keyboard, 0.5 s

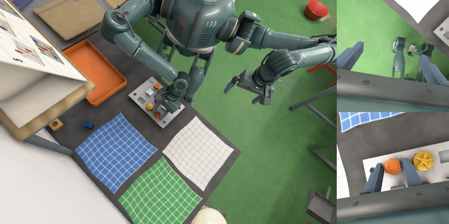R 74 757 279, -34 86 -37, -73 0 68, 38. L 379 562 304, 0 100 0, -94 0 33, 110. Base. Camera 800, 15 92 36, 99 -16 0

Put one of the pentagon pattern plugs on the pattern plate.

R> r12 x1
